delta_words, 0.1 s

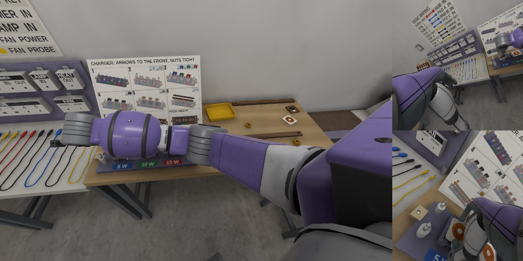R -274 457 309, 5 99 -9, -9 9 99, 28, tips 16 18 107, 16 77 108, 7 45 62, -10 43 56. L -389 124 -133, 0 100 0, 53 0 -85, 96, tips 15 12 123, 21 -106 124, 4 -106 125, -13 -107 122. Base. Head -32 49. Camera 502, 0 75 66, 100 0 0

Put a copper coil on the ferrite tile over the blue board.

R down 4 away 1 tipaway 3 tipleft 4 close 15t500511496i501489496m500500500r500500500 L right 0 B500500500 E501500
